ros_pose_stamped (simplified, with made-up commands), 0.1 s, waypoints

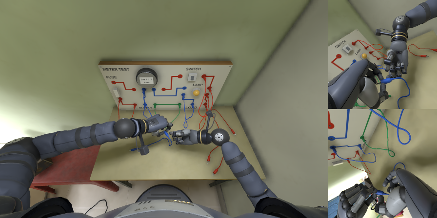R 394 -25 165, -8 99 12, 47 14 -87, 14, tips 17 26 106, 17 67 108, 6 43 74, -10 40 66, -21 39 59. L 405 -7 163, 14 -28 -95, -50 81 -31, 2, tips 17 -34 106, 19 -57 108, 7 -45 65, -10 -42 58, -22 -41 52. Base. Head 0 52. Camera 126 0 695, 62 0 -78, 0 -100 0
right_pose: {position: {x: 0.3943, y: -0.0252, z: 0.1650}, orientation: {x: -0.636, y: -0.188, z: -0.156, w: 0.732}}
right_gripper: {position: 0.0139}
right_thumb: {thumb_x: 0.0169, thumb_y: 0.0264, thumb_z: 0.1064}
right_index: {index_x: 0.0172, index_y: 0.0673, index_z: 0.1078}
right_middle: {middle_x: 0.0065, middle_y: 0.0434, middle_z: 0.0739}
right_ring: {ring_x: -0.0103, ring_y: 0.0399, ring_z: 0.0658}
right_little: {little_x: -0.0214, little_y: 0.0395, little_z: 0.0590}
left_pose: {position: {x: 0.4054, y: -0.0072, z: 0.1626}, orientation: {x: -0.270, y: 0.950, z: -0.156, w: 0.030}}
left_gripper: {position: 0.0018}
left_thumb: {thumb_x: 0.0175, thumb_y: -0.0337, thumb_z: 0.1064}
left_index: {index_x: 0.0189, index_y: -0.0566, index_z: 0.1078}
left_middle: {middle_x: 0.0066, middle_y: -0.0446, middle_z: 0.0647}
left_ring: {ring_x: -0.0102, ring_y: -0.0419, ring_z: 0.0580}
left_little: {little_x: -0.0220, little_y: -0.0410, little_z: 0.0524}
base: {forward: 0.0000, left: 0.0000, turn_left: 0.000}
head: {pan: 0.000, tilt: 0.901}

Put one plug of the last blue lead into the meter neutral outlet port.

right_pose: {position: {x: 0.3914, y: -0.0168, z: 0.1630}, orientation: {x: -0.638, y: -0.181, z: -0.150, w: 0.733}}
right_gripper: {position: 0.0088}
right_thumb: {thumb_x: 0.0177, thumb_y: 0.0297, thumb_z: 0.1064}
right_index: {index_x: 0.0179, index_y: 0.0634, index_z: 0.1082}
right_middle: {middle_x: 0.0065, middle_y: 0.0434, middle_z: 0.0740}
right_ring: {ring_x: -0.0104, ring_y: 0.0398, ring_z: 0.0658}
right_little: {little_x: -0.0210, little_y: 0.0395, little_z: 0.0591}
left_pose: {position: {x: 0.4056, y: -0.0069, z: 0.1628}, orientation: {x: -0.271, y: 0.949, z: -0.157, w: 0.029}}
left_gripper: {position: 0.0006}
left_thumb: {thumb_x: 0.0177, thumb_y: -0.0357, thumb_z: 0.1055}
left_index: {index_x: 0.0195, index_y: -0.0525, index_z: 0.1056}
left_middle: {middle_x: 0.0066, middle_y: -0.0446, middle_z: 0.0648}
left_ring: {ring_x: -0.0105, ring_y: -0.0424, ring_z: 0.0574}
left_little: {little_x: -0.0217, little_y: -0.0411, little_z: 0.0525}
head: {pan: -0.001, tilt: 0.901}
